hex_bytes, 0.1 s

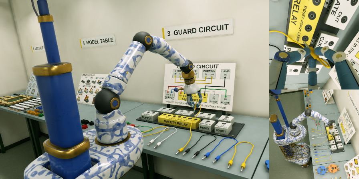R 311 445 1275, 17 98 14, 75 -22 63, 13, tips 0 -17 146, 12 3 147, -13 3 147. Base. Camera 1322, -3 24 97, 99 12 0

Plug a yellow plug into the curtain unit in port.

8318E68627227F8815FFF800800800800800800800800800800800800
